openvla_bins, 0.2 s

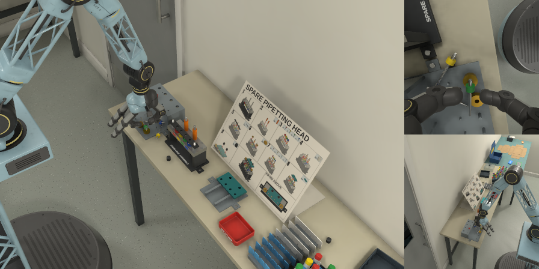R -220 -39 2056, 0 69 73, -95 23 -22, 23, tips 0 -25 158, 30 125 157, 0 22 160, -30 125 157. Base. Camera 1509, 0 -69 -72

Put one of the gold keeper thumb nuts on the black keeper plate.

128 133 133 128 128 128 39 128 128 128 128 128 128 128 128 128 128 128 128 128 128 128
